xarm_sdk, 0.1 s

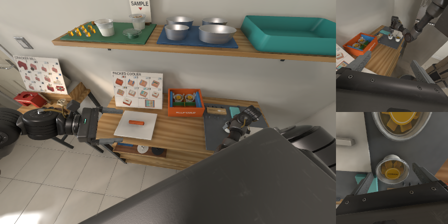R 310 -629 62, 17 -4 -99, 21 98 0, 108. L 400 50 403, -14 -89 -43, -97 21 -13, 110. Base. Camera 118 -30 778, 56 -25 -79, -41 -91 0
right.set_servo_cartesian([310.4, -628.7, 61.9, -179.9, 9.8, 168.1])
right.set_gripper_position(834)
left.set_servo_cartesian([400.3, 49.9, 403.3, -163.0, -63.5, -117.8])
left.set_gripper_position(850)
base.move(0.0, 0.0, 0.0)

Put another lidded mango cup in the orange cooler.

right.set_servo_cartesian([310.5, -628.9, 61.9, -179.9, 9.8, 168.1])
right.set_gripper_position(525)
left.set_servo_cartesian([400.5, 49.7, 403.2, -163.1, -63.5, -117.7])
base.move(0.3, 0.0, 0.0)
